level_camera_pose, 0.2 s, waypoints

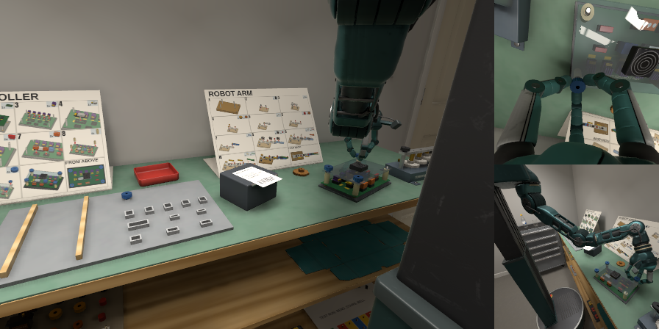R 390 292 873, 0 100 0, -96 0 -27, 21, tips 0 -18 152, 18 11 152, -15 9 152. Base. Camera 365, 1 36 93, 100 -3 0
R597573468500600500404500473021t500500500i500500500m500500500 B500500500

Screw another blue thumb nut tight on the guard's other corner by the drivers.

R597573468500600500400500509005t500510495i489493494m512493493
